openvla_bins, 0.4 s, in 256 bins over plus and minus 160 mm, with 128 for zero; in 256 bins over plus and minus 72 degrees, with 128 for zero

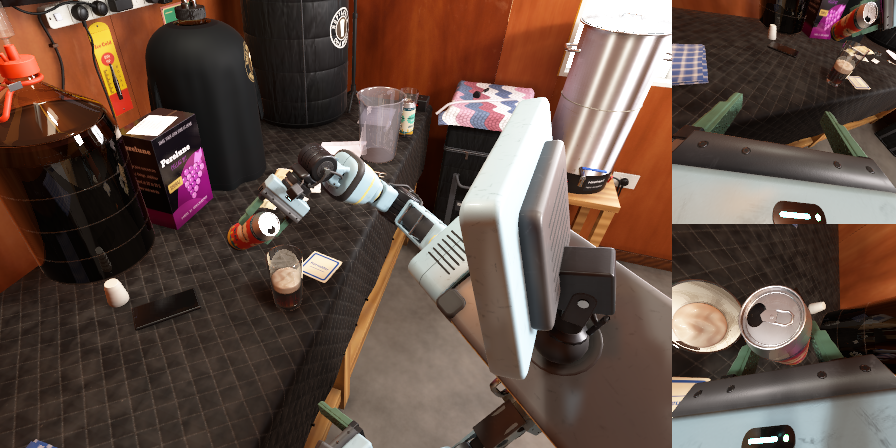R -184 12 963, -68 73 8, -69 -60 -42, 63. L -62 321 636, -61 -13 78, 75 -40 52, 110. Camera 789, 0 -79 -61

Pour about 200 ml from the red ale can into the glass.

128 127 127 127 129 127 134 128 128 128 128 128 128 254
